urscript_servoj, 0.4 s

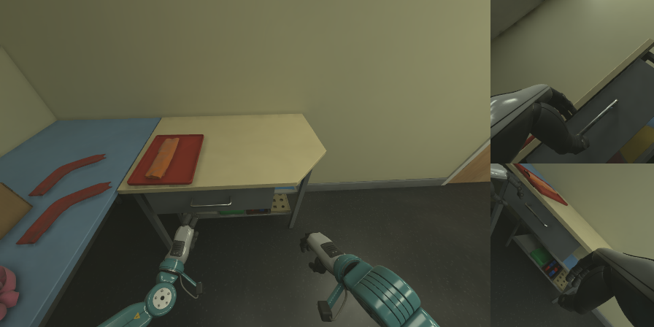R joints -7 31 -21 140 2 -69 27, 375 -178 802, 17 4 -99, 96 21 17, 26, tips 15 26 124, 21 67 125, 4 67 126. L joints 9 33 -48 96 -91 -43 119, 496 172 751, 80 -9 -59, -59 7 -81, 45, tips 15 -17 125, 21 -77 125, 4 -77 125. Torso joints 265. Base. Head 0 41. Camera 169 0 1327, 75 0 -66, 0 -100 0
servoj([-0.1193, 0.5328, -0.3718, 2.4511, 0.0296, -1.2011, 0.4735]) # right
rq_move(186) # right
set_thumb([0.015, 0.026, 0.124]) # right
set_index([0.021, 0.067, 0.125]) # right
set_middle([0.004, 0.067, 0.126]) # right
servoj([0.1507, 0.5703, -0.8364, 1.6698, -1.5844, -0.7515, 2.0779]) # left
rq_move(136) # left
set_thumb([0.015, -0.017, 0.125]) # left
set_index([0.021, -0.077, 0.125]) # left
set_middle([0.004, -0.077, 0.125]) # left
set_torso([0.265])
set_base([0.000, 0.000, 0.0000])
set_head([0.0001, 0.7195])

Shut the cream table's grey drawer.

servoj([-0.1190, 0.5325, -0.3722, 2.4515, 0.0287, -1.2022, 0.4734]) # right
set_thumb([0.015, 0.026, 0.125]) # right
servoj([0.0198, 0.7281, -0.7892, 1.8971, -1.4503, -0.7165, 1.9713]) # left
rq_move(135) # left
